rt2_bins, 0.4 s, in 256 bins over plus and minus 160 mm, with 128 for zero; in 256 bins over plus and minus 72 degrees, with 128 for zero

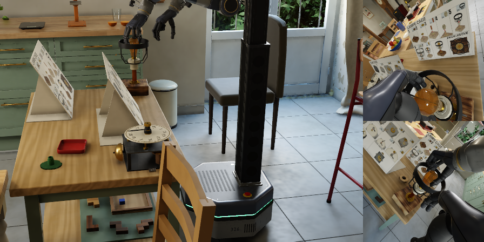R 341 -39 1061, 0 0 -100, 94 35 0, 64, tips 15 7 125, 24 86 125, 6 86 125, -10 40 66, -22 39 59. L 503 41 1055, 0 -1 -100, -72 -70 0, 61, tips 15 -9 124, 24 -85 125, 6 -84 125, -10 -40 66, -21 -39 60. Base. Camera 577 2427 1576, -12 -92 -36, -99 13 1

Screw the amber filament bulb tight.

0 128 128 128 128 128 128 84 128 128 128 128 128 128 128 128 128 128 128 128 128 128 128 128 128 127 128 128 128 166 128 124 128 128 132 129 128 131 129 128 128 128 128 128 128 128 128 128
